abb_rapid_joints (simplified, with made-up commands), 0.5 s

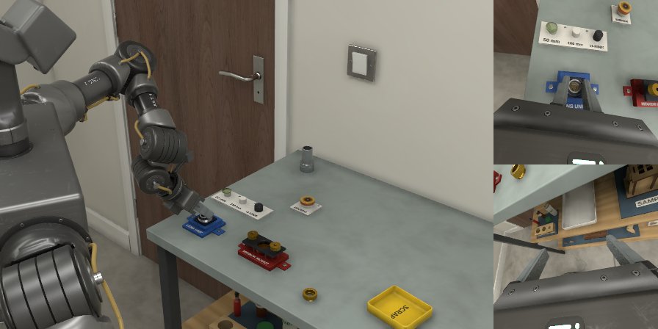R joints 11 28 -24 115 -57 -39 -107, 468 -124 768, 47 57 -68, 54 -79 -29, 110. L joints 95 49 -129 137 -76 -64 19, 455 383 863, 64 21 -74, 31 -95 0, 24. Torso joints 711. Base. Camera 74 -933 1699, 31 83 -46, 93 -36 -2
T_ROB_R: MoveAbsJ [10.6,28.4,-23.5,115.2,-57.0,-39.0,-106.6], v10, fine, tool0;
T_ROB_R: g_MoveTo 110.0;
T_ROB_L: MoveAbsJ [94.8,49.2,-129.1,137.3,-76.0,-63.9,19.3], v10, fine, tool0;
T_ROB_L: g_MoveTo 24.3;
Set_torso [711.1];
Set_base [0.0,0.0,0.0];

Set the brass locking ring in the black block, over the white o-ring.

T_ROB_L: MoveAbsJ [94.8,49.2,-129.0,137.3,-75.9,-63.8,19.2], v10, fine, tool0;
T_ROB_L: g_MoveTo 42.3;
Set_base [0.1,0.0,0.0];
